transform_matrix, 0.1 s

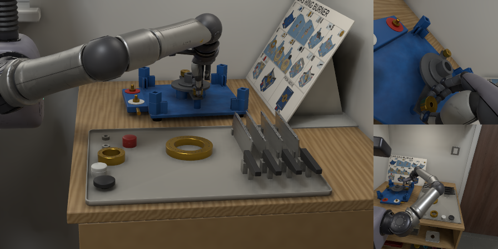R 517 -33 68, 0 -2 -100, 11 99 -2, 18, tips 12 24 104, 20 55 105, 5 54 105, -8 34 52. Base. Camera 290 -1520 549, 13 93 -36, 99 -13 2
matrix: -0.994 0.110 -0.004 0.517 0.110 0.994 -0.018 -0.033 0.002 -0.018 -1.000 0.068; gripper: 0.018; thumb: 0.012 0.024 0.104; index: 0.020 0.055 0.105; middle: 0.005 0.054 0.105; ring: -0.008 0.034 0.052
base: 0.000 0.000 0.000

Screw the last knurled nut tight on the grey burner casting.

matrix: -0.774 0.633 -0.007 0.517 0.633 0.774 -0.006 -0.033 0.002 -0.009 -1.000 0.070; gripper: 0.003; thumb: 0.014 0.036 0.101; index: 0.019 0.047 0.103; middle: 0.005 0.047 0.103; ring: -0.008 0.034 0.050
